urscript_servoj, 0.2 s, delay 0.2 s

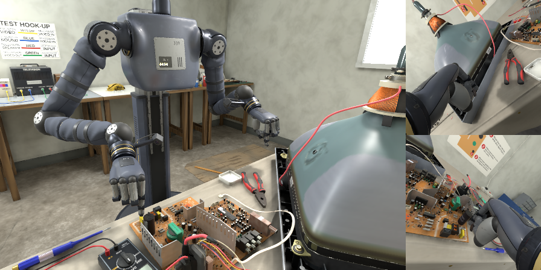R joints -8 37 -20 118 -17 -51 57, 501 -276 752, 42 -6 -91, 89 -15 42, 0, tips 21 44 80, 17 48 125, 6 44 74, -10 40 66, -22 39 59. L joints -17 18 -5 135 3 -62 15, 435 225 802, 32 1 -95, -95 5 -32, 0, tips 21 -44 80, 18 -47 124, 6 -44 75, -10 -40 66, -22 -39 60. Torso joints 644. Base. Camera 955 -409 1108, -78 53 -34, 55 83 2
servoj([-0.1309, 0.6433, -0.3506, 2.0566, -0.2935, -0.8900, 0.9970]) # right
rq_move(255) # right
set_thumb([0.021, 0.044, 0.080]) # right
set_index([0.017, 0.048, 0.125]) # right
set_middle([0.006, 0.044, 0.074]) # right
set_ring([-0.010, 0.040, 0.066]) # right
set_little([-0.022, 0.039, 0.059]) # right
servoj([-0.2931, 0.3200, -0.0833, 2.3624, 0.0446, -1.0740, 0.2663]) # left
rq_move(255) # left
set_thumb([0.021, -0.044, 0.080]) # left
set_index([0.018, -0.047, 0.124]) # left
set_middle([0.006, -0.044, 0.075]) # left
set_ring([-0.010, -0.040, 0.066]) # left
set_little([-0.022, -0.039, 0.060]) # left
set_torso([0.644])
set_base([0.000, 0.000, 0.0000])

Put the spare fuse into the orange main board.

servoj([-0.1340, 0.6008, -0.3628, 1.9904, -0.3467, -0.8368, 1.0131]) # right
set_thumb([0.022, 0.044, 0.080]) # right
set_middle([0.006, 0.043, 0.075]) # right
set_ring([-0.010, 0.040, 0.067]) # right
set_index([0.017, -0.047, 0.124]) # left
set_middle([0.006, -0.043, 0.074]) # left
set_little([-0.022, -0.038, 0.060]) # left
